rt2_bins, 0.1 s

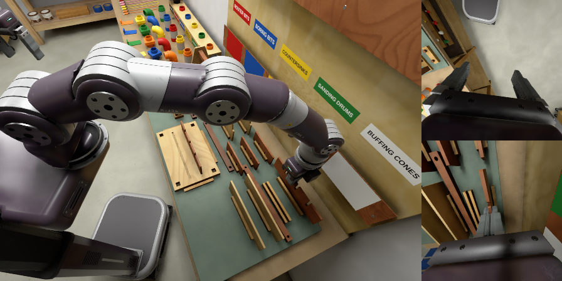R 140 -737 94, -3 -3 -100, 50 -86 1, 5. L 375 172 301, 0 0 -100, 0 100 0, 94. Base. Camera -134 -513 679, 55 7 -83, 13 -99 0

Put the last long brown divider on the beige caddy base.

0 131 141 135 129 127 128 254 128 128 128 128 128 128 0 128 128 128
